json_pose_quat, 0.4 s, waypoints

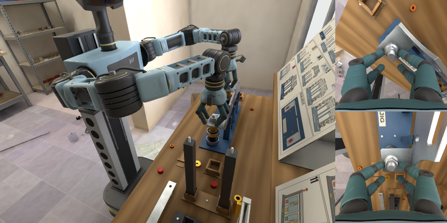R 497 -27 144, 0 0 -100, 100 -2 0, 30, tips 18 -23 131, 19 23 131, -19 22 131, -19 -22 131. L 486 280 146, 0 0 -100, 68 -73 0, 29, tips 19 23 131, 19 -23 131, -19 -23 131, -19 23 131. Base. Camera 616 -557 543, -42 73 -55, 89 44 -10
{"right": {"position": [0.497, -0.027, 0.144], "rotation": [0.000, 0.713, 0.701, 0.000], "gripper": 0.030, "thumb": [0.018, -0.023, 0.131], "index": [0.019, 0.023, 0.131], "middle": [-0.019, 0.022, 0.131], "ring": [-0.019, -0.022, 0.131]}, "left": {"position": [0.486, 0.280, 0.146], "rotation": [0.002, -0.931, -0.364, 0.001], "gripper": 0.029, "thumb": [0.019, 0.023, 0.131], "index": [0.019, -0.023, 0.131], "middle": [-0.019, -0.023, 0.131], "ring": [-0.019, 0.023, 0.131]}, "base": [0.000, 0.000, 0.000]}

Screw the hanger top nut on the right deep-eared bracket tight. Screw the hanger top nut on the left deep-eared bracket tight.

{"right": {"position": [0.495, -0.026, 0.145], "rotation": [0.000, 0.774, 0.633, -0.001], "gripper": 0.020, "thumb": [0.019, -0.020, 0.131], "index": [0.019, 0.017, 0.131], "middle": [-0.019, 0.018, 0.131], "ring": [-0.019, -0.018, 0.131]}, "left": {"position": [0.485, 0.282, 0.144], "rotation": [0.002, -0.961, -0.277, -0.001], "gripper": 0.020, "thumb": [0.019, 0.019, 0.131], "index": [0.019, -0.019, 0.131], "middle": [-0.019, -0.018, 0.131], "ring": [-0.019, 0.018, 0.131]}}
